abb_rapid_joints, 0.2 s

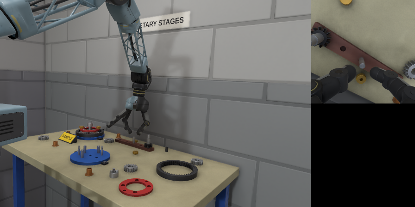R joints 26 53 24 86 -20 47 -99, 806 -122 80, -2 8 -100, -21 98 8, 22, tips 0 -24 176, 30 124 157, 0 21 178, -30 124 157. Torso joints 583. Base. Camera -239 -569 348, 94 31 -11, 32 -95 5
MoveAbsJ [26.0,52.9,23.5,85.6,-19.6,47.5,-99.2], vmax, fine, tool0;
g_MoveTo 21.9;
Set_thumb [0.0,-23.8,175.6];
Set_index [30.3,124.3,157.4];
Set_middle [0.0,21.4,177.9];
Set_ring [-30.3,124.5,157.0];
Set_torso [582.8];
Set_base [0.0,0.0,0.0];

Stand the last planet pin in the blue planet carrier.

MoveAbsJ [25.8,53.5,23.3,85.5,-19.8,46.8,-99.1], vmax, fine, tool0;
g_MoveTo 22.2;
Set_thumb [0.0,-23.9,175.6];
Set_index [30.3,123.8,157.5];
Set_middle [0.0,20.9,178.0];
Set_ring [-30.3,124.7,156.8];
Set_base [0.1,0.0,0.0];
